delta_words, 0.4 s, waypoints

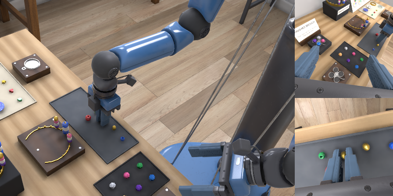R -32 846 707, 0 100 0, 69 0 -73, 11. L 174 638 410, -82 53 23, 27 0 96, 94. Base. Camera 861, 9 72 69, 99 -12 0

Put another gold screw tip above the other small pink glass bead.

R left 40 up 60 near 46 ccw 24 close 4 L right 0 B500500500
